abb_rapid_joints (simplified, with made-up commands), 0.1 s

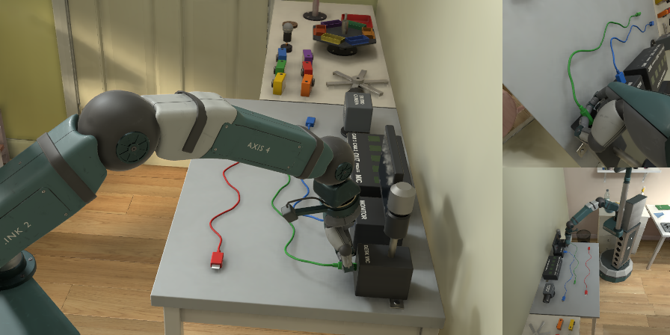R joints -79 53 65 42 -67, 212 657 32, 55 -6 -83, -63 62 -47, 0, tips 20 36 105, 20 57 107, 7 45 63. Torso joints 539. Base. Camera 749 -64 796, -63 56 -53, 65 76 3
MoveAbsJ [-79.0,53.0,65.3,42.5,-67.0], v10, fine, tool0;
g_MoveTo 0.5;
Set_thumb [19.5,35.8,104.6];
Set_index [19.8,57.1,106.9];
Set_middle [6.8,45.4,62.7];
Set_torso [539.5];
Set_base [0.0,0.0,0.0];

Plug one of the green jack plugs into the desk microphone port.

MoveAbsJ [-78.6,53.6,64.0,42.8,-66.9], v60, fine, tool0;
Set_thumb [18.8,48.2,98.7];
Set_index [21.6,42.5,99.2];
Set_middle [6.8,45.4,62.6];
Set_base [0.1,0.0,0.0];
